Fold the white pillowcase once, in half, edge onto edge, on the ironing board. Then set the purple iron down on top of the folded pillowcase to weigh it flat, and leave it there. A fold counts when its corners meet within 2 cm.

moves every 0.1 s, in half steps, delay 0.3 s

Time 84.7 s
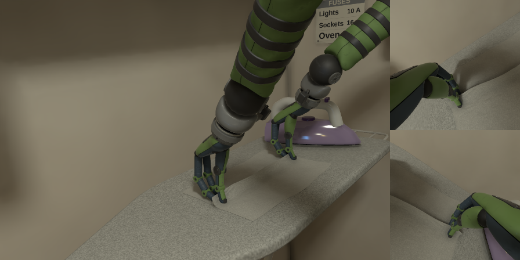C515 R560580473505600495428507569004t515532646i523551643m506551643e652466441 L507580418504600496572495431004t515468646i523450643m506450644e545463330

Rt501511500i498493498m500496499 Lt501489499i499507497m500504498
Rt501521498i497488495m499493497 Lt501478498i497512495m500507497
Rt502528496i497486493m499490496 Lt502472496i497515493m500509496
R503502499 Lt502472496i497515493
L501500498i497515493
R501500498t502528496 Lt502472496m499509496
Ri497486494 L501498498
R502498497
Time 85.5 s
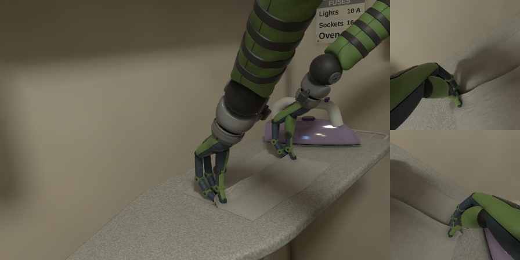C515 R560580473505600495428507569001t515533646i523548643m506550644e652466440 L507580418504600496572495431000t515467646i523452643m507451643e545463330

L501496498
R504496498i497486493 L501494498
R506488494 L503486495
R509476492502500501500 L508476491502500501500
R515458486 L514460483
R521442480504500505500 L521444480503500502500
